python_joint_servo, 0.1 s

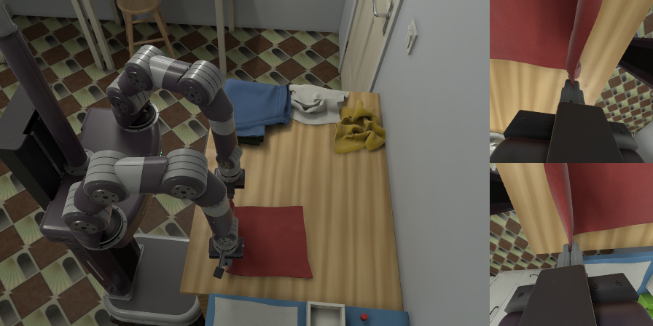R joints -6 33 40 99 0 9 -90, 374 -158 908, -3 0 -100, 100 9 -3, 5. L joints -20 36 36 102 3 8 -67, 354 78 906, -3 0 -100, -100 -9 3, 3. Torso joints 826. Base. Camera 490 -632 2140, -7 56 -83, 99 11 -1
right.servo_j([-0.099, 0.574, 0.703, 1.725, 0.000, 0.165, -1.567])
right.gripper.move(0.005)
left.servo_j([-0.357, 0.624, 0.625, 1.783, 0.051, 0.135, -1.171])
left.gripper.move(0.003)
torso.move(0.826)
base.move(0.000, 0.000, 0.000)

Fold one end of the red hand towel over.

right.servo_j([-0.101, 0.658, 0.638, 1.617, 0.001, 0.301, -1.567])
right.gripper.move(0.007)
left.servo_j([-0.312, 0.693, 0.571, 1.683, 0.071, 0.259, -1.235])
left.gripper.move(0.002)
